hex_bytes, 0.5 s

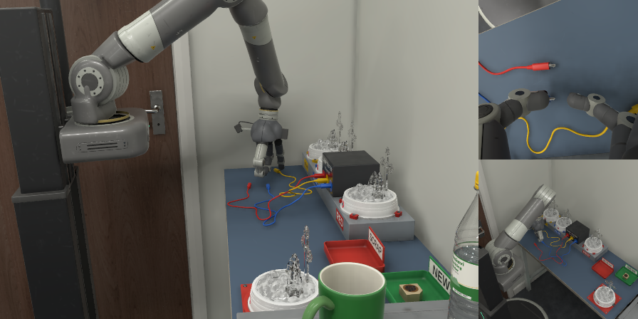R 55 471 1423, -12 99 -11, 29 14 95, 23, tips 0 -24 158, 30 125 157, 0 22 160, -30 124 157. Camera 1303, -1 28 96, 100 4 0

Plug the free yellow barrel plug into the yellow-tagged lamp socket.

8308007317A37494B0D9D800800800800800800800800800800801811
